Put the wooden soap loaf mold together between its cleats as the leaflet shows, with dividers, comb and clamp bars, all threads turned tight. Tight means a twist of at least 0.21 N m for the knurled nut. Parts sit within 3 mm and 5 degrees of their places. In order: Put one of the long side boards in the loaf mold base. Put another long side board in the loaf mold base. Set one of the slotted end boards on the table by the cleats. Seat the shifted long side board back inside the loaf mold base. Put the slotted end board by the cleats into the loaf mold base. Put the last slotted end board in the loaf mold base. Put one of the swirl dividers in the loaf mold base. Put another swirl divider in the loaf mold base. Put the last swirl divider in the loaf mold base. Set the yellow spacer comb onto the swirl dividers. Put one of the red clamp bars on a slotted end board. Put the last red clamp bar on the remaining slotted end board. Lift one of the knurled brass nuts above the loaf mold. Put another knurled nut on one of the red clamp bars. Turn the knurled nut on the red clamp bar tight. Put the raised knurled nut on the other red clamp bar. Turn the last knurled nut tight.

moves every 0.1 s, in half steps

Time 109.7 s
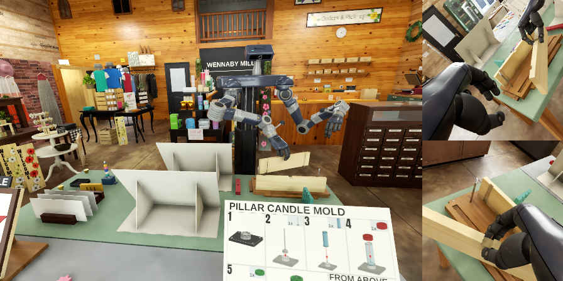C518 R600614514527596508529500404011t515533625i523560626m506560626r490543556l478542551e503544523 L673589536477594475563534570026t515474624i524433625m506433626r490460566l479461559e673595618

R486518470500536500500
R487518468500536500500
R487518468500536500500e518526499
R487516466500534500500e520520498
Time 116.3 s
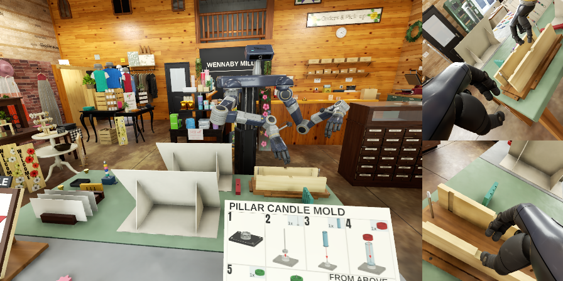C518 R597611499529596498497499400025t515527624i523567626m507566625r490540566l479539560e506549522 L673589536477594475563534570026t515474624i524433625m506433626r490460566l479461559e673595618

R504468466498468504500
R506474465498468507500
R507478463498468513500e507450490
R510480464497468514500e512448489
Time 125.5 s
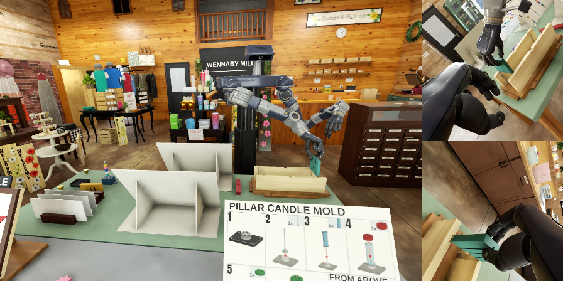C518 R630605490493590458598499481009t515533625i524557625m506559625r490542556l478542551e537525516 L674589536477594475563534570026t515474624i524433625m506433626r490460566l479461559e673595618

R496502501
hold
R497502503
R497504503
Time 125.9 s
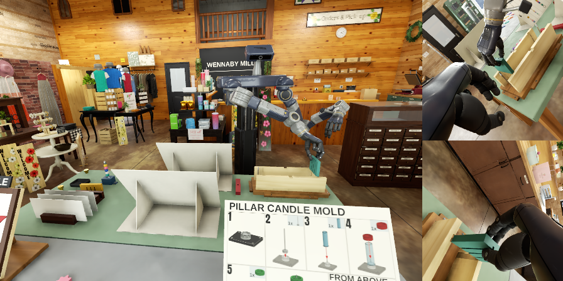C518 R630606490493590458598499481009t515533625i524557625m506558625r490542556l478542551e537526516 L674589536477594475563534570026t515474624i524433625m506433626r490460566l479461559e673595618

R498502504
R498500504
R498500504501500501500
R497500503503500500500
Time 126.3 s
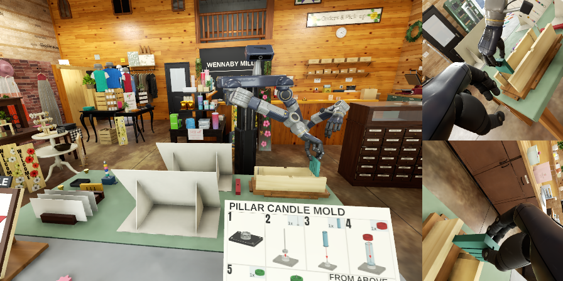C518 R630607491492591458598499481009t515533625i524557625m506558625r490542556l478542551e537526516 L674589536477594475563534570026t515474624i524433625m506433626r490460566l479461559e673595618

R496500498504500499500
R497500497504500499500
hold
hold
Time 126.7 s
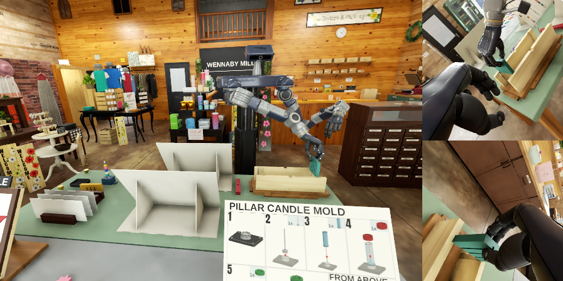C518 R630607490493592461598499481009t515533625i524557625m506558625r490542556l478542551e537526516 L674589536477594475563534570026t515474624i524433625m506433626r490460566l479461559e673595618

Rt502510497i499496499r500501500
hold
R496500501
R496510501
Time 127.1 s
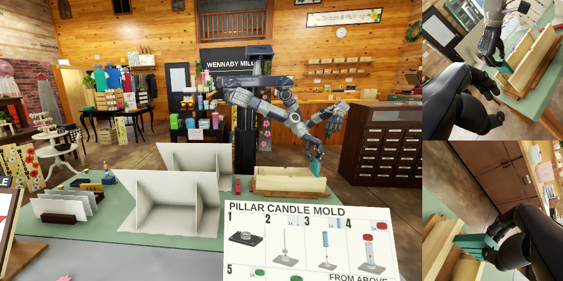C518 R630607490493592461598499481009t515534624i523558626m506559625r490543556l478542551e537526516 L674589536477594475563534570026t515474624i524433625m506433626r490460566l479461559e673595618

R497520503
R499528501
R499536501
R499542501e513526499
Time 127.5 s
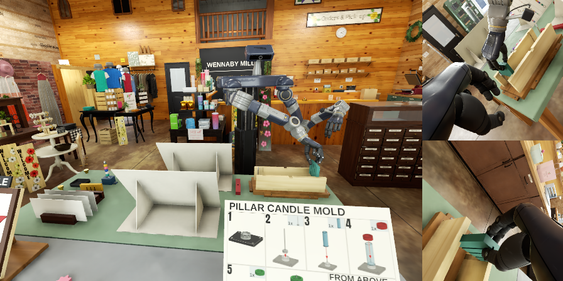C518 R630613490493592461598500481009t515534624i523558626m506559625r490543556l478542551e538531516 L674589536477594475563534570026t515474624i524433625m506433626r490460566l479461559e673595618

R499542501
R497540503
R497538503
R499532501
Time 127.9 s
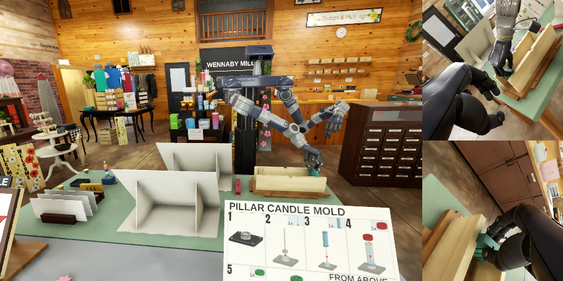C518 R630623490493592461598500481009t515534624i523558626m506559625r490543556l478542551e539538516 L674589536477594475563534570026t515474624i524433625m506433626r490460566l479461559e673595618

R499522501
R497510503
R497502503
hold
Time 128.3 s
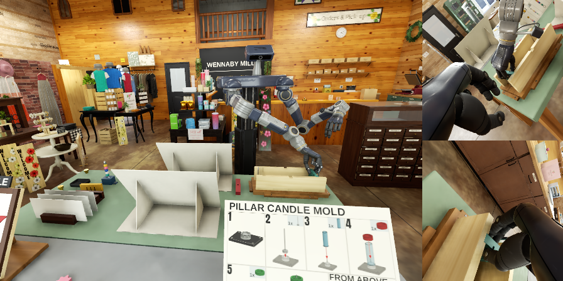C518 R630626490493592461598499481009t515534624i523558626m506559625r490543556l478542551e540540516 L674589536477594475563534570026t515474624i524433625m506433626r490460566l479461559e673595618

hold
Rt501505499i500498499m500497499
Rt501500500i500499500m500499500
Rt500498500i500502500m500502500
Rt500497500i500503500m500503500
Rt500497500i500504500m500504500
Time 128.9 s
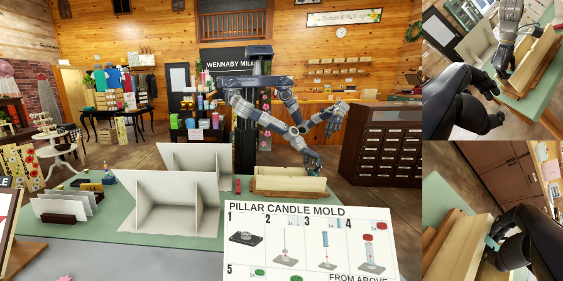C518 R630626490493592461598499481013t515531625i523559626m506560625r490543556l478542551e540540516 L674589536477594475563534570026t515474624i524433625m506433626r490460566l479461559e673595618

Rt500496500i500507500m500505500r500499502l500499501
Rt500498500i500505500r500500504l501497503
Rr500498506l500498505
Rr500499503l500499503
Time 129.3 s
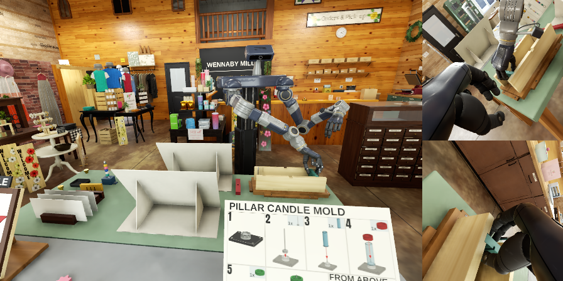C518 R630626490493592461598499481022t515528625i524565626m506565626r490542560l479539554e540541516 L674589536477594475563534570026t515474624i524433625m506433626r490460566l479461559e673595618

Rr500497504l500500502
R499488501r500498503l500501503 L497492503499496499500
R499470501 L497480506496490496500
R496448501r500500502e497458497 L497468508495482491500t500499500i500501500m500501500
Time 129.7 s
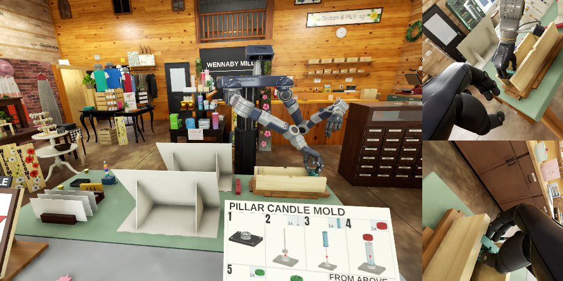C518 R631624490493592461598499481022t515528625i524565626m506565626r490539564l478539557e539539516 L674588536479594474562534571026t515474624i524433625m506433626r490460566l479461559e673596618

R494430503500502500500l500500502e496444496 L495460510493474487500
R489430500500508500500t500503499i500498499m500499499r500501502l501499502e492448500 L493458510495470483500
R480442494500514500500t501507498i500496499m500497499r500501500l501499500 L493464510496470481500
R469458485503522500500t500502500i500499500m500499500r500500501l501499500 L493472507499470479500
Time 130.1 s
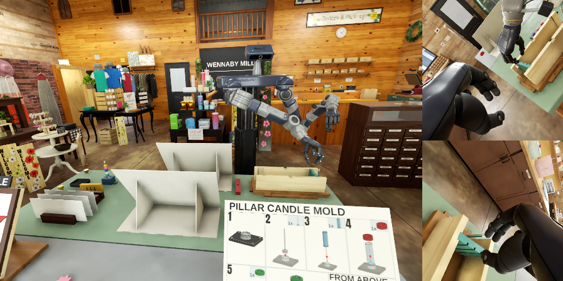C518 R628609489491592461597499475018t515531624i524563625m506564625r490540566l479539560e537528516 L674579538497594467548530582024t515473624i524433625m506434626r490460566l479461559e671597620

R461476479504530499500t500504500i500498500m500498500r500500499l500500499 L493480507502470479500
R456488476506534497500t500505499i500498499m500497499r500500497l500500497 L493490507505470479500
R456490476510536496500t500501500i500498500m500497500r499500500l500500501e479494501 L493500507511470479500
R454492477513534493500t500501500m500499500l500500501e476496500 L491510505513470482500
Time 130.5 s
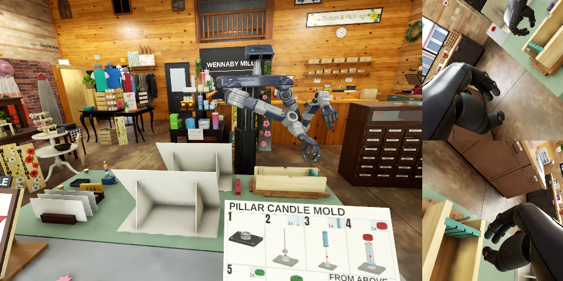C518 R619606484484594469588499452010t516536623i524561624m506561624r490540564l479539557e532526516 L674577539519594473532520593024t515473624i524433625m506434626r490460566l479461559e671597619

R456492478515532489500t499497501m500500501r500500502l500500502e473500500 L494520505516470485500
R457492477516532488500t500501500m500499500 L496530504516470488500
R458492479518532487500t500498500m500500501 L496536504516468491500e499502487
R457494480518530487500 L497536506516472494500e500502489
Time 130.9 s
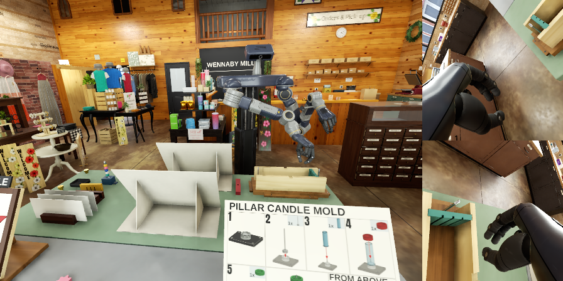C518 R611604480486597483575499434012t515534624i524561625m506561625r490540566l479539559e524527516 L673583540531594488513508599024t515473624i524434625m506434626r490460566l479461559e670597617

R458492479516530485500 L498528504511478498500
R458492479515530484500 L498518504507486499500
R457492480513530482500 L498508504
R455494481512530481500e456506511
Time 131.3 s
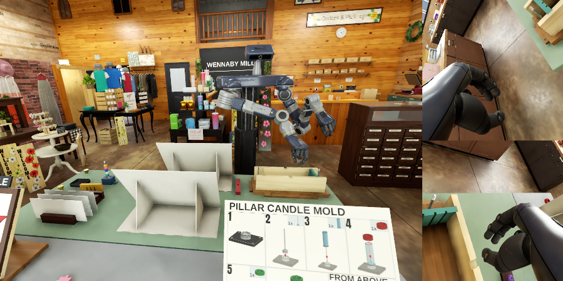C518 R602603475497600499556500417014t515532624i524561625m506561626r490540566l479539559e515529518 L673588541534594501499500600024t515473624i524433625m506434626r490460566l479461559e669597616

R457494480511530479500
R457492480511530479500
R457494483511530479500
R457494483508530479500
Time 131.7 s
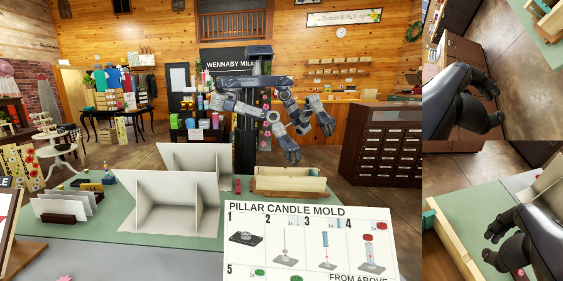C518 R593602470514599506535501406014t515532624i524561625m506561626r490540566l479539559e505531521 L673588541534594501499500600024t515473624i524433625m506434626r490460566l479461559e670597615

R457494483506530480500e464512517
R455494481506530480500e462508518
R455494481504532483500
R455494484501534486500
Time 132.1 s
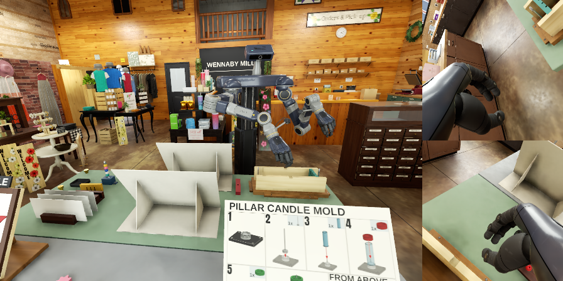C518 R585601466528596506515501401014t515532624i524561625m506561626r490540566l479539559e496534525 L673588541534594500499500600024t515473624i524433625m506434626r490460566l479461559e669597616

R457492483500534492500
R461492484502530496500
R471494489499522499500
R480496494499514501500e500498500
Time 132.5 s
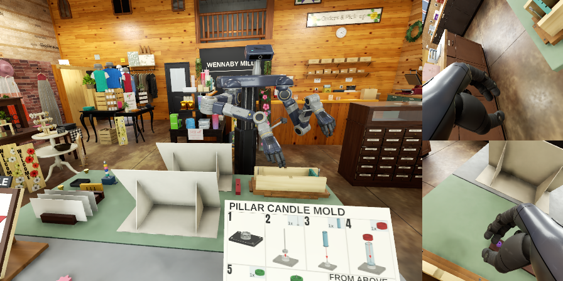C518 R576599462534594499492502400014t515532624i524561625m506561626r490540566l479539559e492536527 L673588541534594501499500600024t515473624i524434625m506434626r490460566l479461559e669597616

Re501494499
R499498501500502500500
hold
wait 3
R503500503 L501500501
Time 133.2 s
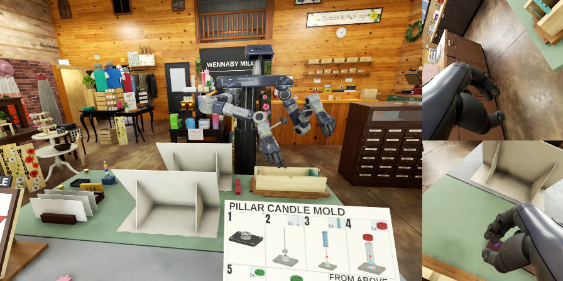C518 R575599461534594497487501401014t515532624i524561625m506561626r490540566l479539559e492535527 L673588541534594501499500600024t515473624i524433625m506434626r490460566l479461559e669597616

hold
hold
hold
B500499500
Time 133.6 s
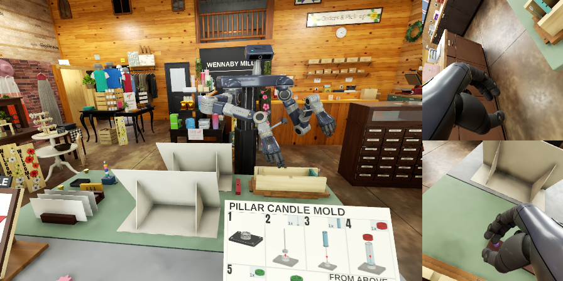C518 R575599461534594497487501401014t515532624i524561625m506561626r490540566l479539559e493535527 L673588541534594501499500600024t515473624i524433625m506434626r490460566l479461559e669597616

B499496500
L500498503 B497491500
B496486500
B495481500
